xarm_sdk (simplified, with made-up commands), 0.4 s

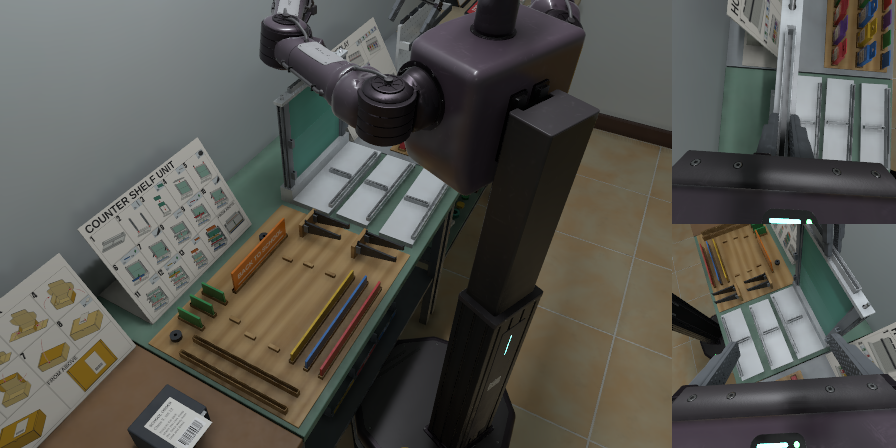R 576 -291 468, -6 64 -77, 100 10 0, 110. L 677 -31 366, 18 -42 -89, -92 -40 0, 12. Base. Camera -538 777 1137, 59 -43 -69, -59 -81 0
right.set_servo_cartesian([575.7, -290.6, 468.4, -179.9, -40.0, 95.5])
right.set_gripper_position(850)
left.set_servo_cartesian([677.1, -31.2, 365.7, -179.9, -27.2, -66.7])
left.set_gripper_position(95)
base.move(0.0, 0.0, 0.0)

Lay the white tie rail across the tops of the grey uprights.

right.set_servo_cartesian([575.2, -290.4, 468.8, -179.9, -40.0, 95.5])
left.set_servo_cartesian([676.3, -30.6, 363.0, -179.8, -27.2, -66.8])
left.set_gripper_position(0)
base.move(0.1, -0.1, 0.0)
